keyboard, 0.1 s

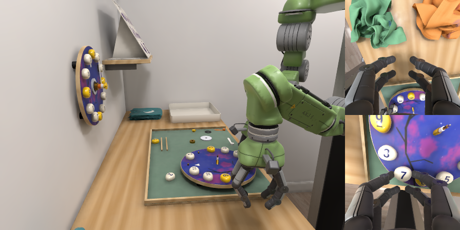R 269 393 724, 0 100 0, -23 0 97, 34, tips 19 -24 147, 18 26 147, -18 13 144, -18 -13 144. L 185 340 457, 0 100 0, -99 0 12, 29, tips 19 23 147, 18 -23 146, -18 -23 146, -18 22 146. Base. Camera 463, -1 29 96, 100 2 0

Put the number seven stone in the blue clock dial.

R> f4 x15 L> x1
